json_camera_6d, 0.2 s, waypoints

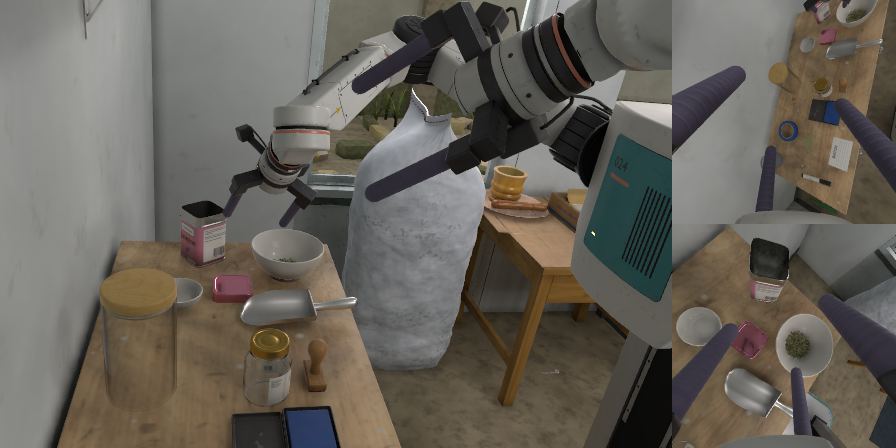R -146 -40 1073, -39 43 82, -1 -89 46, 106. L 55 -76 561, -71 32 63, 70 19 69, 116. Camera 617, 12 -90 -42
{"right": {"position": [-0.146, -0.040, 1.073], "rotation": [-0.922, -0.173, -0.347, -0.006, -0.888, 0.461], "gripper": 0.106}, "left": {"position": [0.055, -0.076, 0.561], "rotation": [-0.095, -0.928, 0.359, 0.702, 0.193, 0.686], "gripper": 0.116}}

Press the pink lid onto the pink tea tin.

{"right": {"position": [-0.164, -0.001, 1.060], "rotation": [-0.952, -0.102, -0.290, -0.021, -0.920, 0.391], "gripper": 0.103}, "left": {"position": [0.055, -0.076, 0.560], "rotation": [-0.094, -0.929, 0.359, 0.702, 0.194, 0.685], "gripper": 0.116}}
